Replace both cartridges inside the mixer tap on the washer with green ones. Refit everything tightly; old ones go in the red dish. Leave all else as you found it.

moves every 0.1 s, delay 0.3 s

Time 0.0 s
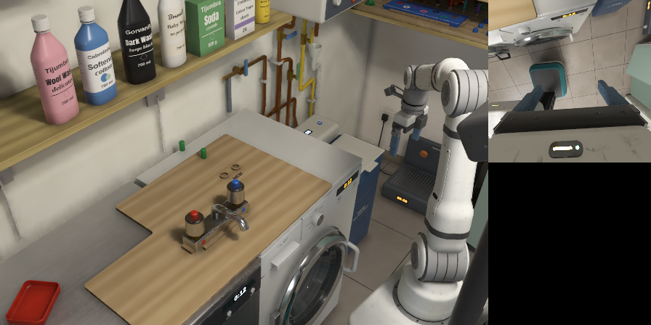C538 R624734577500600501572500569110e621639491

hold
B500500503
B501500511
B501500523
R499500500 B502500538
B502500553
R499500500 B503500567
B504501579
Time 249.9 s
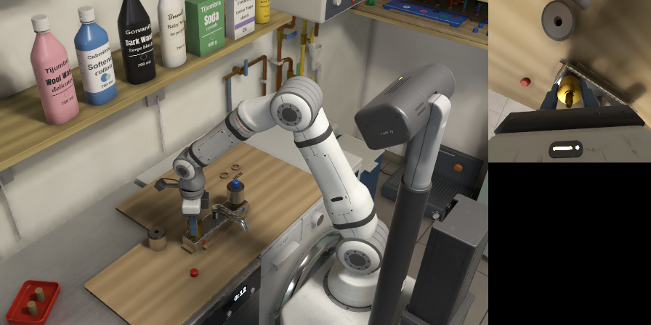C538 R467768522500600500511500599041e532649496

R500500500501558499500
R500500500501558499500
R500500500501558499500
R500500500501558499500
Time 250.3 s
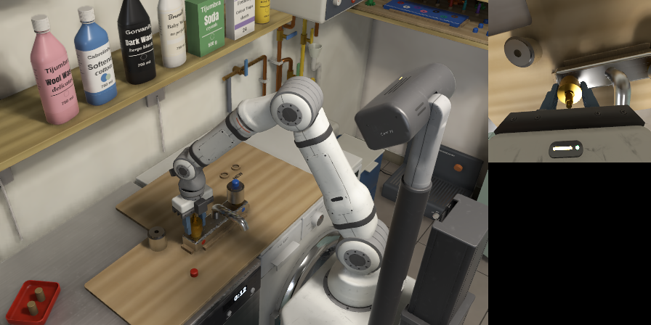C538 R467769522499600499579501561041e532649496

R500500500501558499500
R500500500501558499500
R500500500500558499500
R500500500500558499500
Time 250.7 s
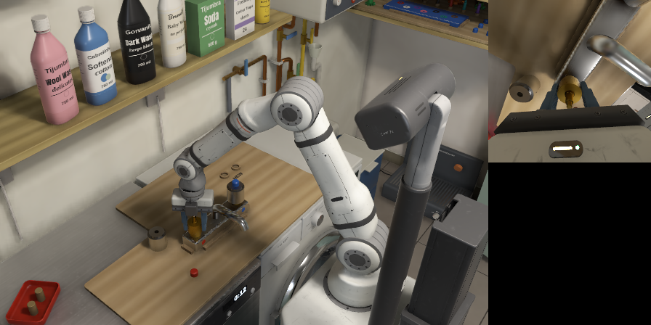C538 R467769523499600500599501485041e532649496

R500500500500558499500
R500500500500558499500
R500500500500557499500
R500500500500549500500
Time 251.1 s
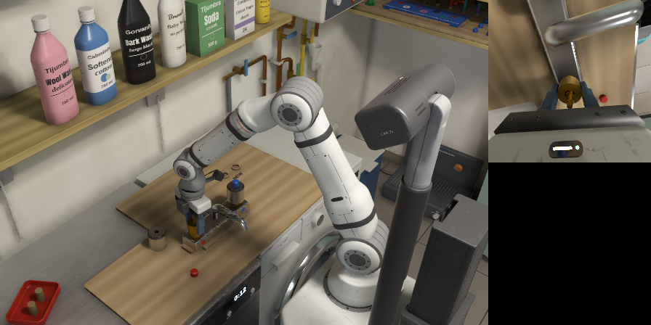C538 R467769523499600500558501418041e532649495

R500500500500529500500
hold
hold
R500500500500500500510
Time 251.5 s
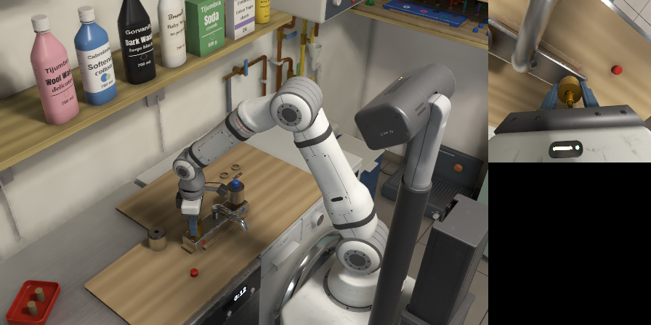C538 R467769522500600500489500401041e532649496

R500500500500500500509
hold
hold
R500499500500499500500
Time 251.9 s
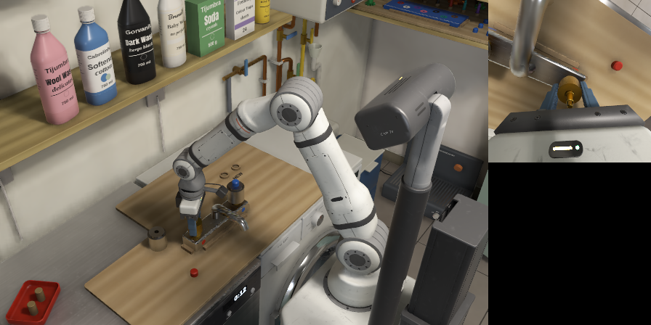C538 R467769522500600500486500401043e532649496

R500499500500482500500
R500500500500461500500
R500500500499447500500
R500500500499444500500
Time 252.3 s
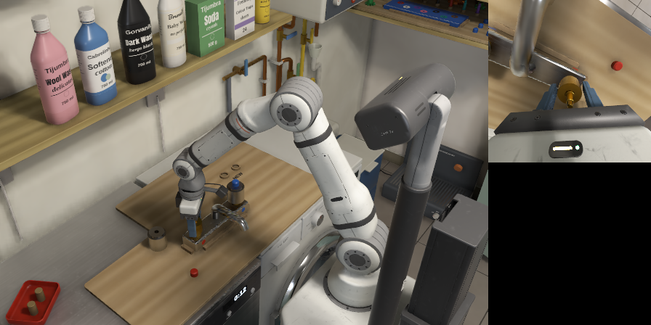C538 R467769523500600500488500401050e532649496

R500500500499444500500
R500500500500444500500
R500500500500443500500
R500499500500443500500
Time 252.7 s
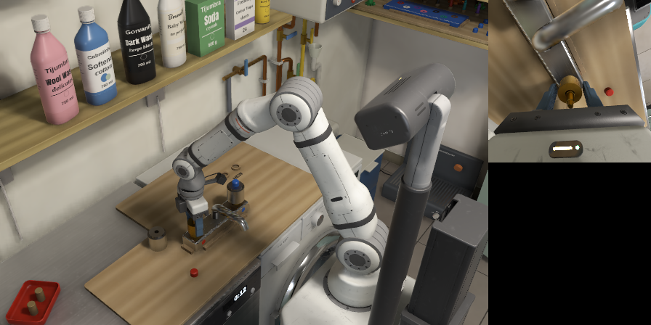C538 R467769523500600500556500417050e532649496

R500499500499444500500
R500500500499444500500
R500500500499443500500
R501500500500443500500
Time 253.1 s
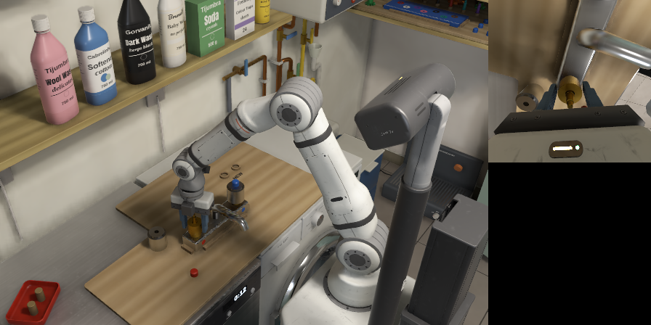C538 R467769523500600500598500482050e532649496

R501500500500444500500
R500500500500444500500
R500500500499443500500
R500499500499443500500
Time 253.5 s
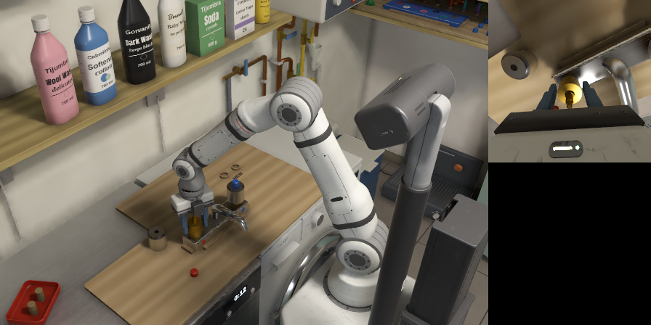C538 R467769523500600500582500557050e532649496

R500500500500444500500
R500500500500444500500
R500500499500443500500
R500499500499443500500
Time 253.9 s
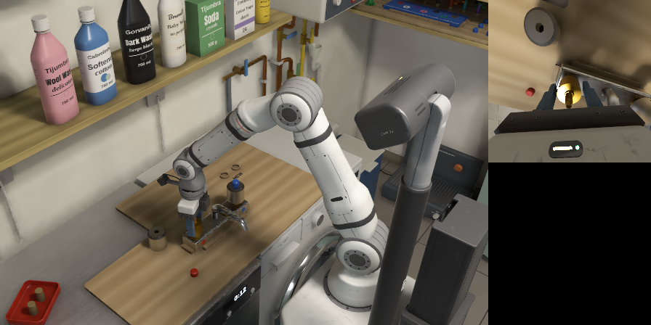C538 R467769523500600500517500598050e532649496

R500499500499444500500
R500500500500444500500
R500500500500444500500
R500500500500445500500
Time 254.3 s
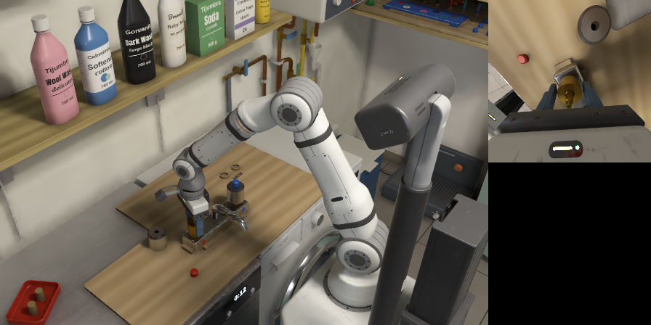C538 R467768522500600500442500582050e532649495

R500500500499461500500
R501500500500482500500
R501500500500496500500
R500500500500500500460
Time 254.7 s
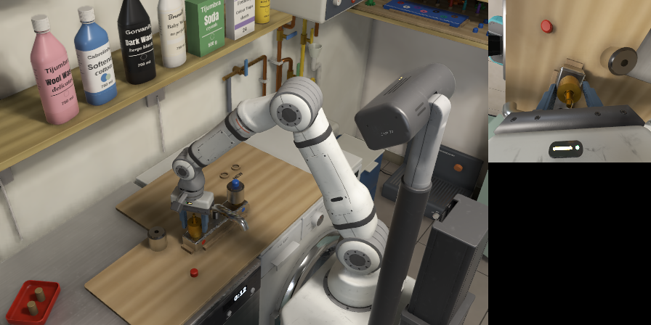C538 R467769523500600500402500519050e532649496

R500500500500500500460
R500499500500500500460
R500499499500500500460
R500499500500501500490
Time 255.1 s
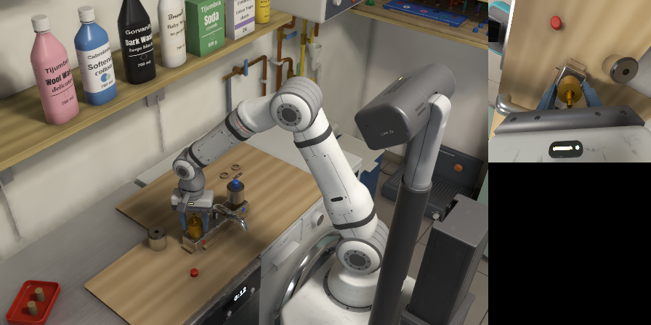C538 R467769523500600500401500511049e532649496

R500499500500500500490
R500499500500501500490
R500499500500517500500
R500499500500537500500
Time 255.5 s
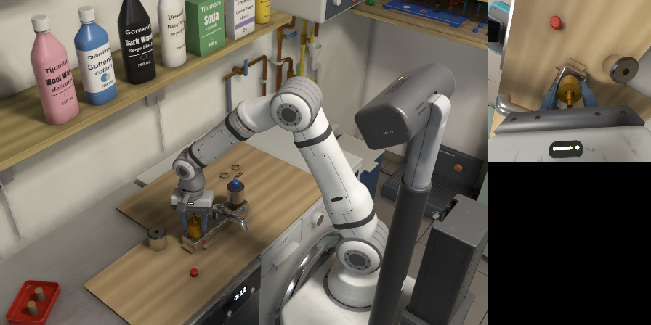C538 R467769523500600500401500512041e532649496

R500499500500551500500
R500499500501554500500
R500499500501554500500
R500499500501554500500
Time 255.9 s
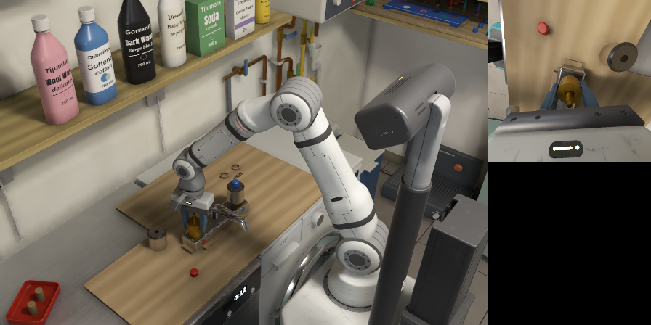C538 R467769523500600500410500543041e532649496

R500499500501554500500
R500499500501554500500
R500499500501554500500
R500499500501554500500
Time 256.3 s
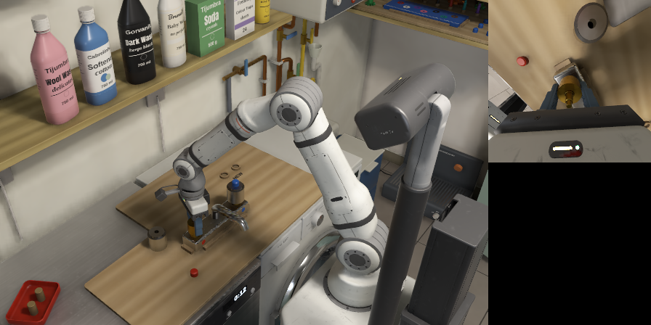C538 R467769522500600500464500593041e532649496

R500499500501554500500
R500499500501554499500
R500499500501554499500
R500499500501554499500
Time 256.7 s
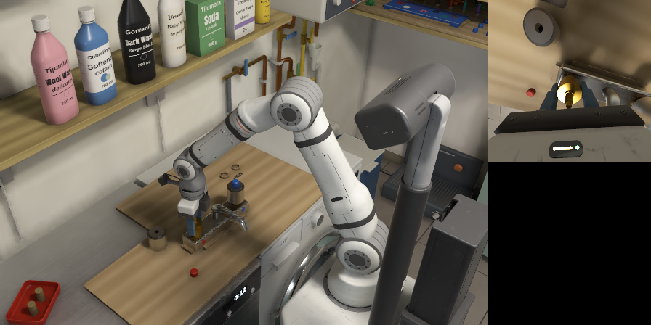C538 R467769522500600499537501593041e532649496

R500499500501554499500
R500499500501554499500
R500499500501554499500
R500499500501555499500
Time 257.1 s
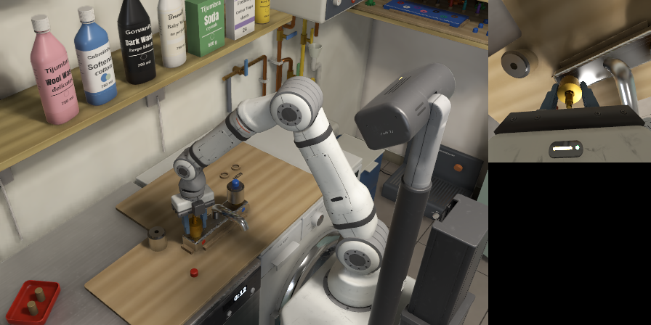C538 R467769522499600499591501542041e532649496

R500499500500555499500
R500499500500554499500
R500499500500554499500
R500499500500554499500
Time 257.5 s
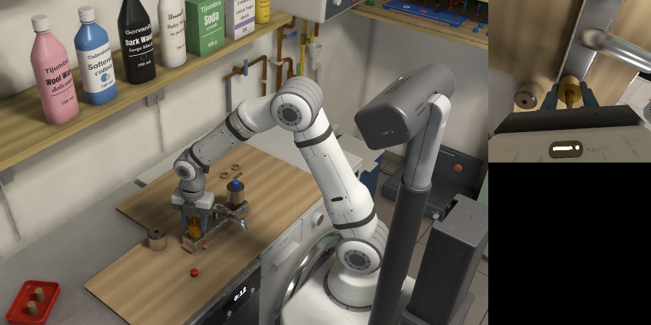C538 R467769522499600500595501468041e532649495

R500499500500546499500
R500499500500534499500
R500499500500524500500
R500499500500518500500
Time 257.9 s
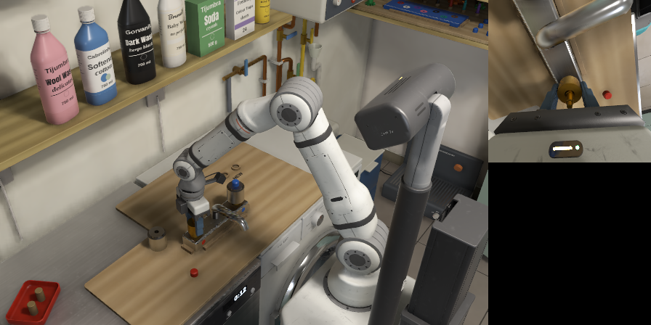C538 R467769522500600500548501412041e532649495

R500499500500511500500
hold
hold
hold
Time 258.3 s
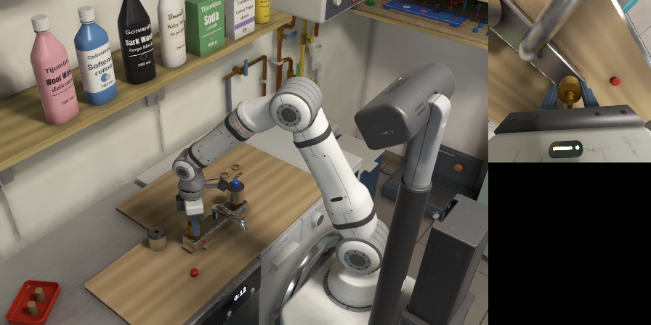C538 R467769522500600500519500402041e532649496

hold
hold
hold
hold
R500498500500502500513
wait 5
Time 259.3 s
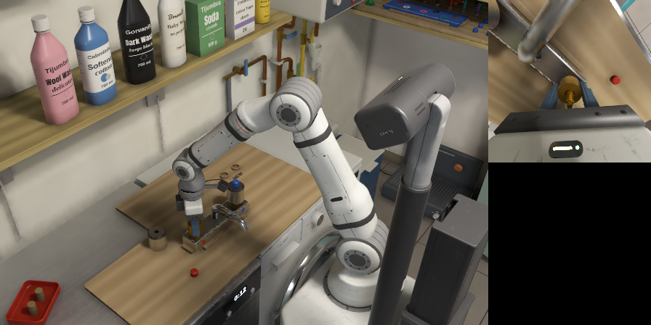C538 R467769522500600500517500402041e532649496

R501498500
R501493500
R500485500
R500476500
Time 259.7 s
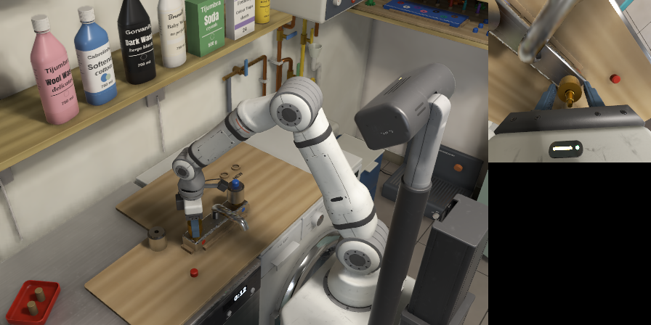C538 R467768522500600500516500401054e532649495

R500471500
R500468500
R498470499499493500515
R494476497499474500500
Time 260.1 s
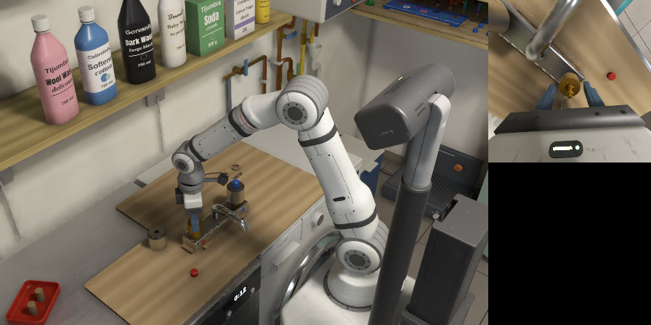C538 R467761522500600500516500401054e535647494

R487486494500457500500
R478498491500450500500
R471508490500449500500
R467516493499448500500
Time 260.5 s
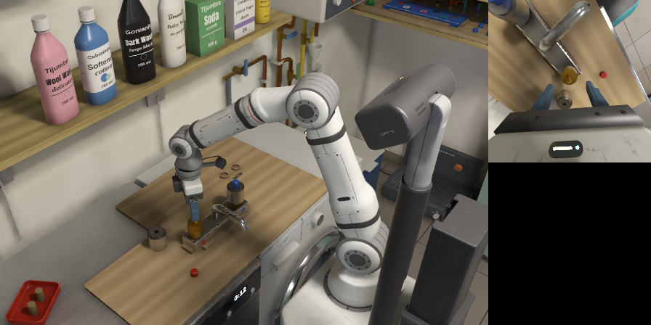C538 R466751522500600500538500407068e540644492

R467519496499448500500
R469521500500449500500
R471522503500449500500
R474522505499448500500
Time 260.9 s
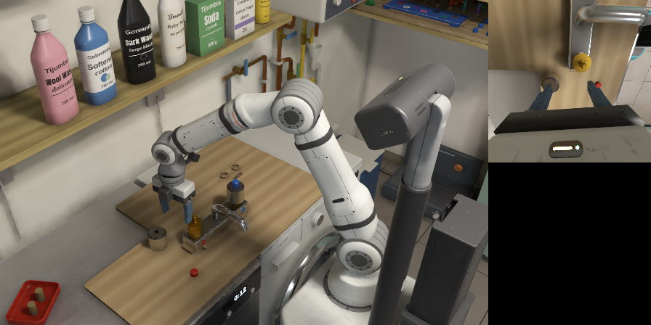C538 R454754518500600500589500455069e532648492

R479520506499448501500
R485516505499449501500
R491510504500456501500
R496505502500474500500
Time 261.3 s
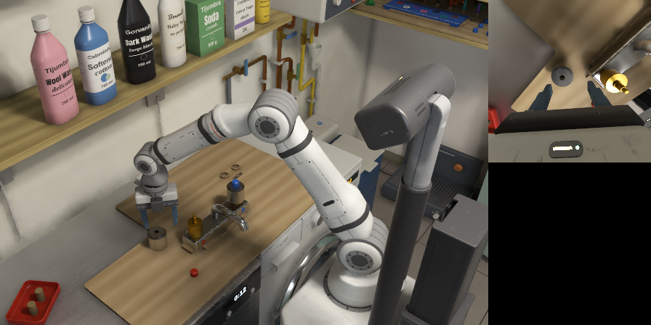C538 R443763519501600500597499525069e520656495

hold
hold
R501507499
R500516499
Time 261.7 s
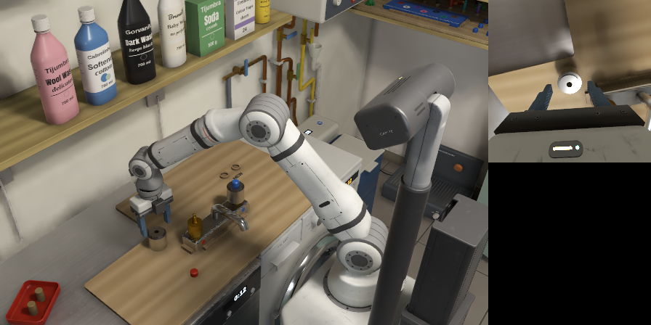C538 R439767521500600500573500569069e515660497

R500522499
R500522500
R501517500
R501512500
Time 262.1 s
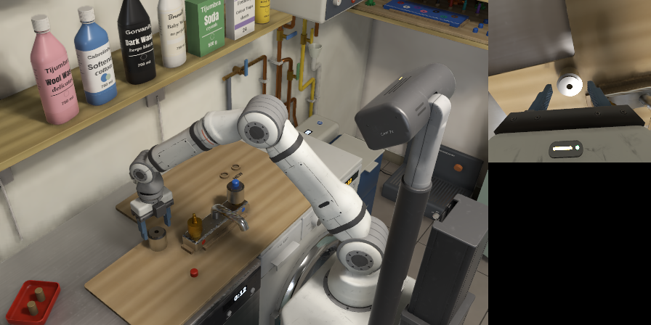C538 R440771521500600500573500568069e514661497

hold
hold
hold
R500500500500500500460
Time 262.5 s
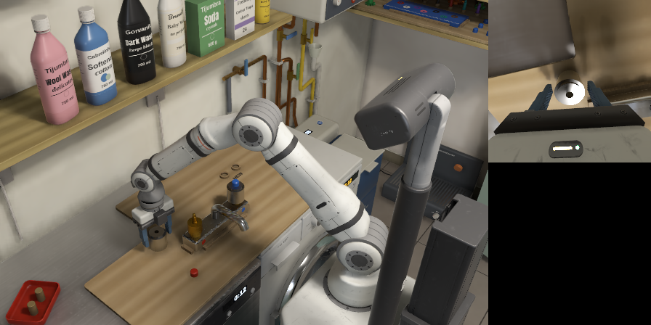C538 R440777521500600500573500568069e511663498

R500500500500500500460
R500500500500500500460
R500499500500500500460
R500499500500500500490
R500500500500500500490
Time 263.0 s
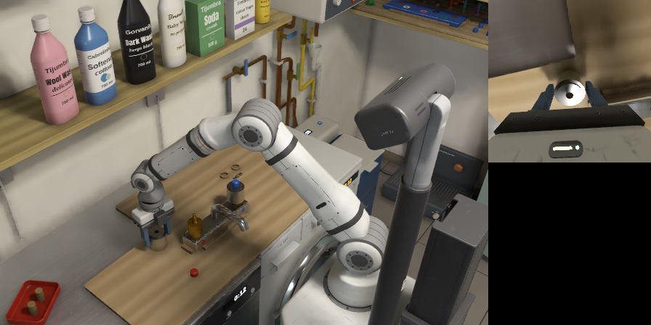C538 R440778521500600500573500568057e511664498

R500500500500500500490
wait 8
R501493500
R501484500500499500500
R501476500500496501500
R501471500500493500500
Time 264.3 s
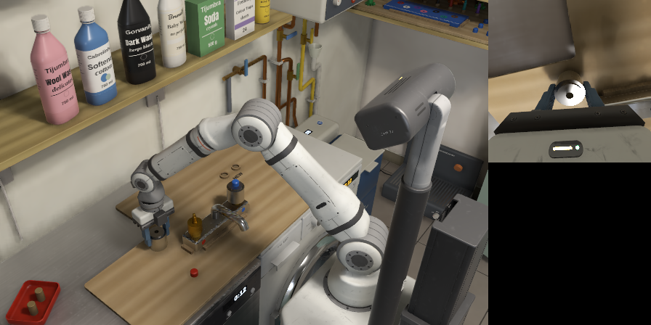C538 R440778521500600500573500568053e511664498

R505464500500491500500
R510457500500491500500
R517455501500491500500
R523457501500491500500
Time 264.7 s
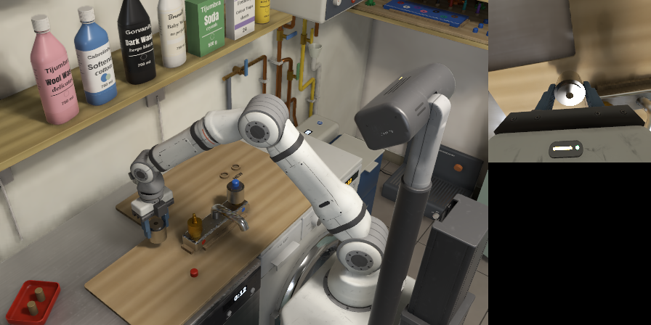C538 R440768521500600500568500573053e514660497

R530463502500490500500
R537469502500490500500
R541479503500491499500
R540490502500491499500
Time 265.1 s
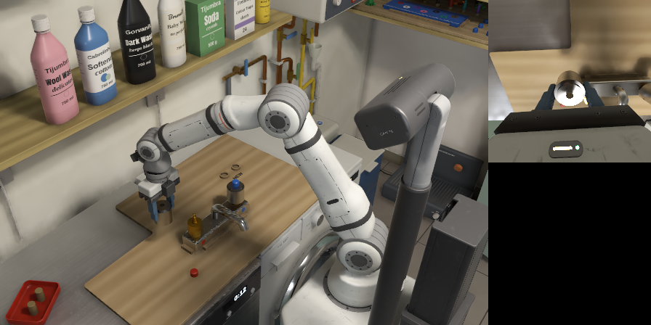C538 R447750521499600500558500581053e525652494

R532502502500491499500
R522511501500491500500
R510516501500494500500
R503518500
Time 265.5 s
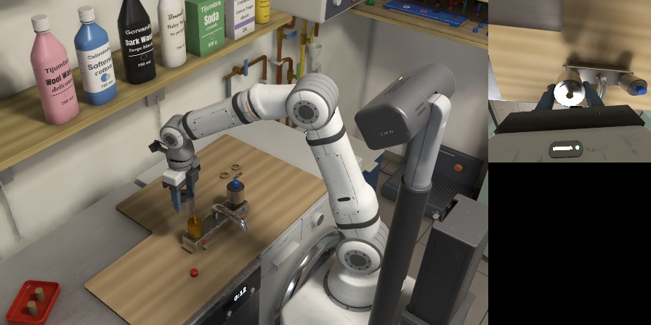C538 R463743522500600500547500588053e540644491

R500517500
R500516500
R500513500
R500510500
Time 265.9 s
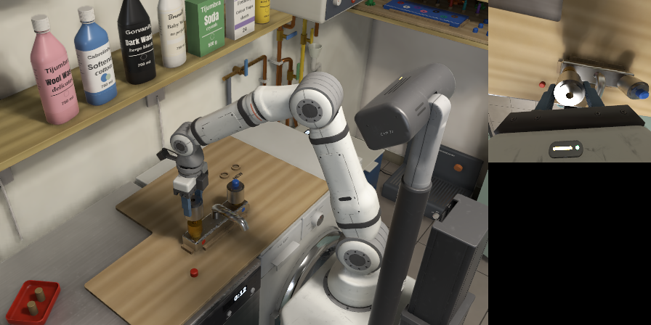C538 R467750522500600500540500591053e542644491

R500505500
hold
hold
hold
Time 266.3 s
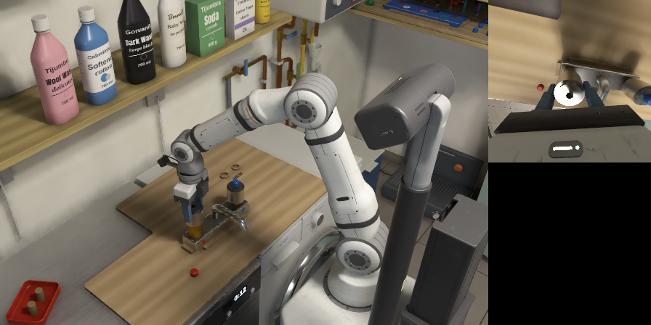C538 R467755522500600500541500591053e539645492

R500501500500501500500
R500503500500502500500
R500505500500504500500
R500506500500505500500
R500506500500505500500
R501506500500504500500
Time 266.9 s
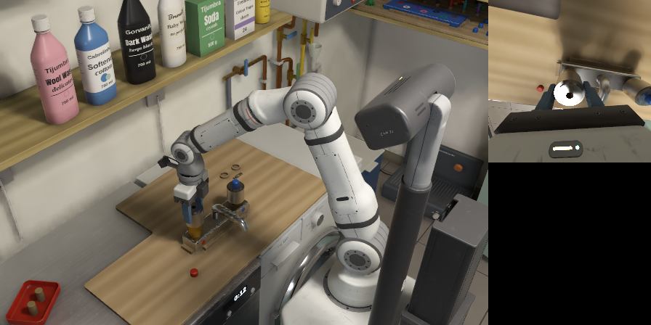C538 R467756522500600500542500591053e539645493

R501505500500505500500
R500505500500505500500
R500505500500505500500
R500506500500504500500
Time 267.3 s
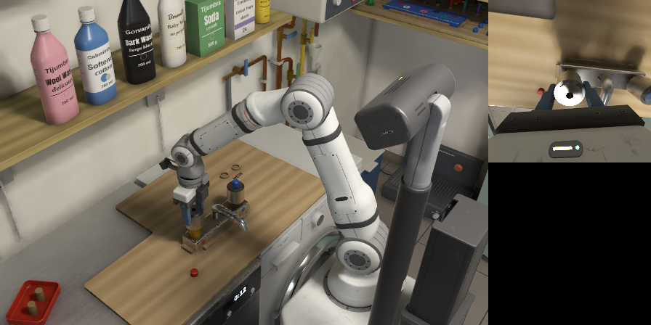C538 R467758523500600500548500588053e537646493

R500506500500504500500
R500508500500505500500
R500510500500505499500
R500511500500505499500
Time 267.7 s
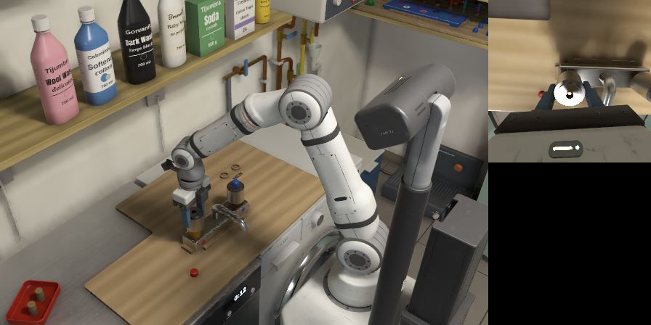C538 R467760523499600500553500585053e536646494

R500511500500505500500
R500511500500505500500
R501511500500504500500
R500511500500504499500
